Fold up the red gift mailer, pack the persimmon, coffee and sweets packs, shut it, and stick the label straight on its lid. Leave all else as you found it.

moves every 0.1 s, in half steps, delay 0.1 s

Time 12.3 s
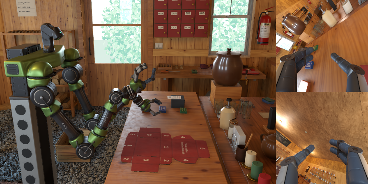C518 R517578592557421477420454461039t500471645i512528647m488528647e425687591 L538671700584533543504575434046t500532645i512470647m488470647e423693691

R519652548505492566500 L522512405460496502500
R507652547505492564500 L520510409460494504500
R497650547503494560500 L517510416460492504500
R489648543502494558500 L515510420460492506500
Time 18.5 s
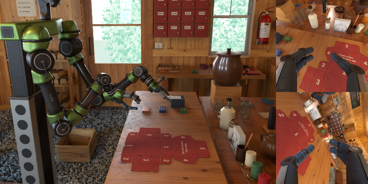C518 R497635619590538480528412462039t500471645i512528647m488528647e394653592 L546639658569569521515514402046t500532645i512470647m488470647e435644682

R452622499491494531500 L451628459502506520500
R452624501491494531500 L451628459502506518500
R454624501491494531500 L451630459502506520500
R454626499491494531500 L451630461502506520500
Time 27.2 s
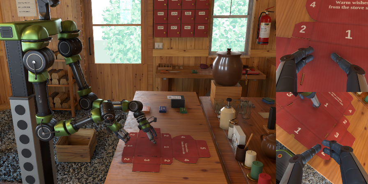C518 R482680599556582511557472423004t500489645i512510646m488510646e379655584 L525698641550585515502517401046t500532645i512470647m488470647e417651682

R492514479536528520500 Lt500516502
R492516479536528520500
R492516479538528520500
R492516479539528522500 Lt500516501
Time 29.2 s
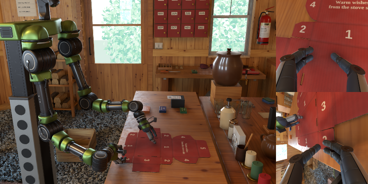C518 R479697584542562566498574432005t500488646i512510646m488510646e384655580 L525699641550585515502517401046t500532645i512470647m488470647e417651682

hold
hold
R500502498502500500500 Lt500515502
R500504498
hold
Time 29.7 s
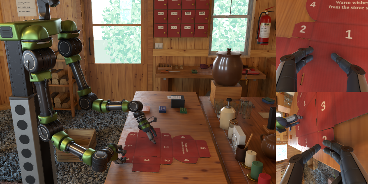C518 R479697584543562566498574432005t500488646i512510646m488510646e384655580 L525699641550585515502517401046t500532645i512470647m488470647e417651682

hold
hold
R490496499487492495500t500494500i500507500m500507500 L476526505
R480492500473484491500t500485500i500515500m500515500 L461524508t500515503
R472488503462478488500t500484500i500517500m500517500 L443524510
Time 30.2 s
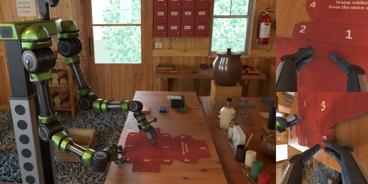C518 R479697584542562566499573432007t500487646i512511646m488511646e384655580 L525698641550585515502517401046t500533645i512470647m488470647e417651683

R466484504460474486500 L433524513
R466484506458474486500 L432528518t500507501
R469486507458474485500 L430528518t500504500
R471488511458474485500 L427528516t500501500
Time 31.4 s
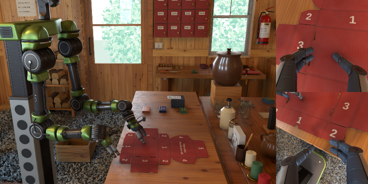C518 R467693591540587530544510411040t500471646i512528646m488528646e370654587 L508698643551585514502515401051t500538646i512470647m488470647e401654689

R487500544458474485500 Lt500491500
R487502544458474485500 Lt500491500
R489502545460474484500
R489502545460474486500
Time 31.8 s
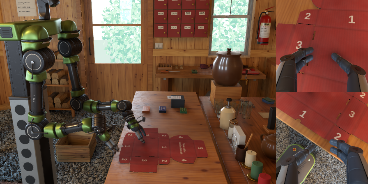C518 R465693598544588515556486419040t500471646i512528646m488528646e365654585 L508699643550585514502515401047t500533645i512470647m488470647e401654689

R489500545460474486500
R489500543458476486500 Lt500499501
R489502543458476484500 Lt500501502
R489502543458474484500 Lt500502502
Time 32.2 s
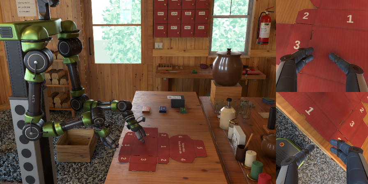C518 R463693605550587502565464433040t500471646i512528646m488528646e362653581 L508699643550586515501516401040t500527644i512470647m488470647e401654688

R489502543460474486500 Lt500503502
R489502543460474486500 Lt500505503
R489504543460474486500 Lt500506503
R487504544460474484500 Lt500507503
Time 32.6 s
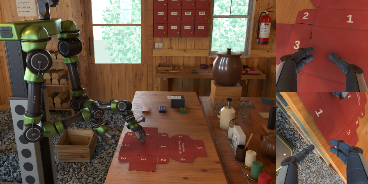C518 R461693612558581489569445454040t500471646i512528646m488528646e363653577 L507699643550586515501517401040t500526644i512470647m488470647e401654688

R488504542462476486500 Lt500508503
R491502529473484489500 Lt500509503
Lt500510502
R499500506494496499500 Lt500511502
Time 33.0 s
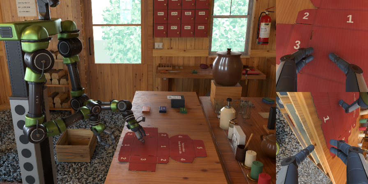C518 R459693619566573481569432476040t500471646i512528646m488528646e366654574 L507699643550586515501517401041t500527645i512470647m488470647e401654689

Lt500512502
Lt500512503
Lt500513503
R502504500t500492500i500508500m500508500 Lt500514503
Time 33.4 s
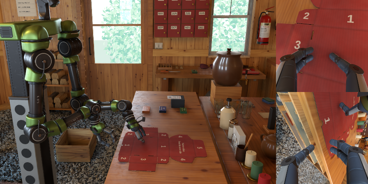C518 R459693619567572480569430479040t500471646i512528646m488528646e367654574 L507699644550586515501517401042t500528645i512470647m488470647e401654689

R508510503t500483500i500516500m500516500
R513516507t500476500i500524500m500524500 Lt500515503
R515520508500502502500 L496530504t500516503
R515520508 Lt500516502
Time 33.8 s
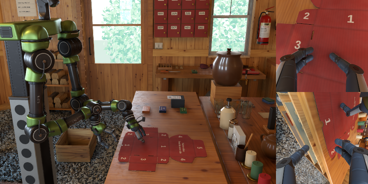C518 R461695620567572480569430479076t500453646i512546647m488546647e368654575 L507699644550585515501517401042t500529645i512470647m488470647e401654689

R517520508 Lt500517502
R517520508 Lt500518502
R517520508
R515520508502500502500 Lt500519503
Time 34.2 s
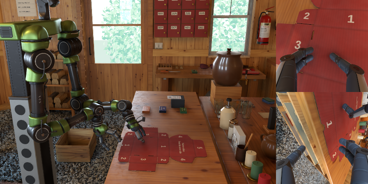C518 R463698622566572479569431479090t500446646i512553647m488553647e370654577 L507699644550585515501517401043t500529645i512470647m488470647e401654689

R517520508
R517520508 Lt500520503
R519522506
R519522504 Lt500521502
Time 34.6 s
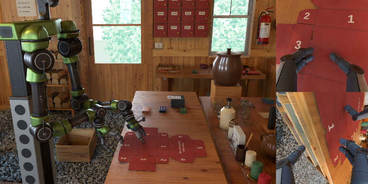C518 R466701624565573480570432478090t500446646i512553647m488553647e373655579 L507699644550585515501517401043t500530645i512470647m488470647e401654689

R518520500
R520520500 L496524502t500521502
R520520498 L496512502t500522502
R518522496 L496498500
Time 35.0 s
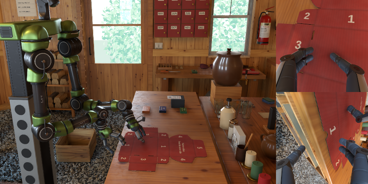C518 R469704624565573480570432478090t500446646i512553647m488553647e375655580 L507699644550586515501517401044t500530645i512470647m488470647e401654689

R516522496 L496486500t500521502
R512524497500500500500 L496482498
R508528497 Lt500511500
R494524499 L498490498t500502500
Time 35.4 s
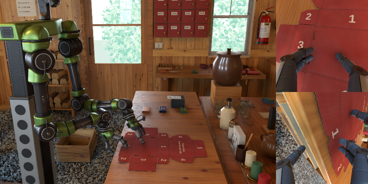C518 R472708624565573480570432478090t500446646i512553647m488553647e376655581 L507697645548586517501519402063t500549647i512470647m488470647e402654688

R476516501 Lt500486499
R458508503 Lt500483499
R448504504i500498500m500498500 Lt500485498
R446504502 Lt500492499
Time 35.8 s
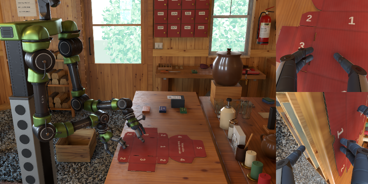C518 R468710624565573480570432478092t500446646i512555646m488555646e375655580 L507696645548586518501520402051t500538647i512470647m488470647e402654688

R444502504i500496501m500496501
R452496501t500507500i500498501m500498501 L501504494
R464486502t500511500 L507512487
R480476498i500499500m500499500 L506520485
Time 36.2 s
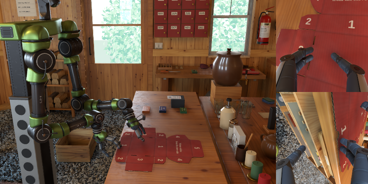C518 R460710625565573480570432478089t500449646i512555647m488555647e371654576 L507696644548586518501520402046t500533646i512470647m488470647e402654688

R491470495t500511500 L503526490
R501470490t500511500i500501500m500501500 L498526498
R506474485500500498500t500511500 L494528503
R512476485t500500499i500499500m500499500 L493532507
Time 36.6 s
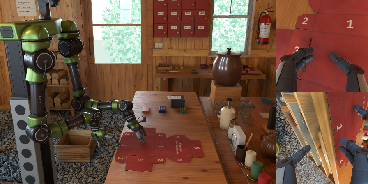C518 R459706624565573480570432478075t500463646i512555647m488555647e369654575 L508698643549586517501519402044t500530645i512470647m488470647e403654688

R514478482t500507498i500490500m500490500 Lt500503501
R515480486500500498500t500504500i500497500m500497500 Lt500504501
Ri500491500m500491500 Lt500505502
Rt500503501i500488500m500488500 Lt500506502
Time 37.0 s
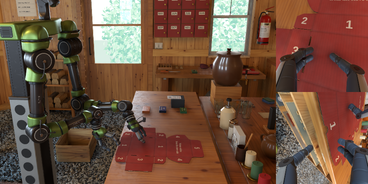C518 R461702622566572480569431478064t500469645i512550647m488550647e369654575 L508699642550585515501517401042t500529644i512470647m488470647e402654688

Rt500502500
Ri500488500m500488500 Lt500507503
Ri500488500m500488500 Lt500508503
Rt500509498i500494499m500494499
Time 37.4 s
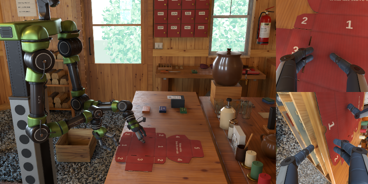C518 R461702622566572480569431479049t500471646i512537647m488537647e369654575 L508699642550585515501517401043t500529644i512470647m488470647e402654688

Rt500521493i500486497m500486497 Lt500508503
Rt500499500i500499500m500499500 Lt500509503
Rt500492502i500498501m500498501
R500498498 Lt500510503
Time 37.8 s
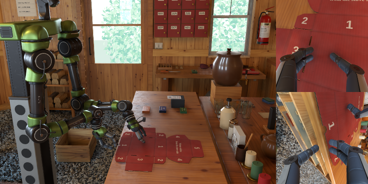C518 R461702622566572480569431479030t500480643i512527646m488527646e369654575 L508699643550585515501517401043t500530645i512470647m488470647e402654688

hold
Lt500510503
Lt500511503
hold
R502502500t500496500i500504500m500504500 Lt500512502
R507502505500502498500t500488500i500512500m500512500
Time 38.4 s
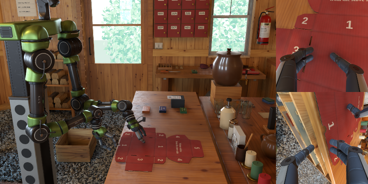C518 R461701622566572480569431479040t500471646i512528647m488528647e369654575 L508699643550585515501516401044t500530646i512470647m488470647e402654688

R511504509t500480500i500520500m500520500
R515506510t500478500i500523500m500523500 Lt500512502
R519508510498500498500 Lt500513502
R519510506
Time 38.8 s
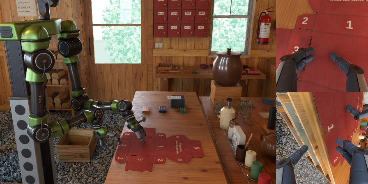C518 R463702623567571479568430478081t500450646i512548647m488548647e370654576 L508699643550585515501516401044t500531646i512470647m488470647e402654688

R520512502
R520514500 Lt500513502
R522514498t500499500 Lt500514502
R520514496
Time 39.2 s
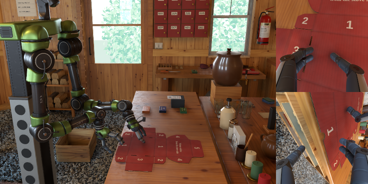C518 R466704624567571478568429479091t500446646i512554647m488554647e373655578 L508699643550585515501516401044t500531646i512470647m488470647e402654688

R520514496
R518516496
R518518496 L494530503t500515502
R514520498 L494518503
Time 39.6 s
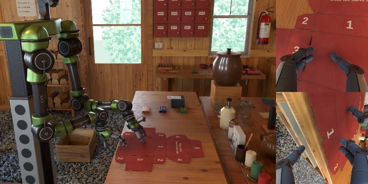C518 R469706624567571478568429479092t500445646i512554647m488554647e374655580 L508698643550585515501516401045t500531646i512470647m488470647e402654688

R510524497 L494506503
R506528497 L494494503t500515501
R504528498 L494484501
R500520498 L496484498
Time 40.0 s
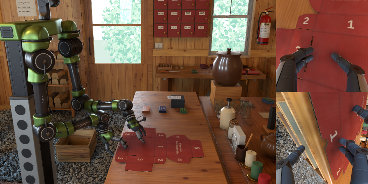C518 R471710623567571478568430479092t500445646i512554647m488554647e376655581 L508698644548586516501518402051t500537647i512470647m488470647e402654688

Lt500505500
Ri500498500m500498500 Lt500491499
Ri500496500m500497500 Lt500488499
Rm500496500 Lt500489499
